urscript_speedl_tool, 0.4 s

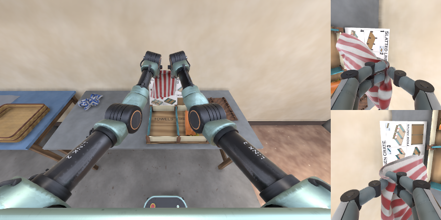R 61 394 705, 1 68 73, -1 73 -68, 0, tips 0 -4 142, 12 7 145, -12 8 144. L -60 394 705, 0 68 74, -1 -74 68, 1, tips 0 10 144, 12 -8 144, -12 -9 144. Base. Head 0 48. Camera 852, 0 74 67, 100 0 0

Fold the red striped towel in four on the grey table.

speedl(in_tool([-0.002, -0.095, -0.111, -0.11, -0.01, 0.01]), a=5) # right
rq_move(255) # right
set_thumb([0.000, 0.000, 0.000]) # right
set_index([0.000, 0.000, 0.000]) # right
set_middle([0.000, 0.000, 0.000]) # right
speedl(in_tool([-0.001, 0.096, -0.111, 0.11, 0.00, 0.00]), a=5) # left
rq_move(255) # left
set_thumb([0.000, 0.000, 0.000]) # left
set_index([0.000, 0.000, 0.000]) # left
set_middle([0.000, 0.000, 0.000]) # left
set_base([0.000, 0.000, 0.000])
set_head([0.00, 0.00])
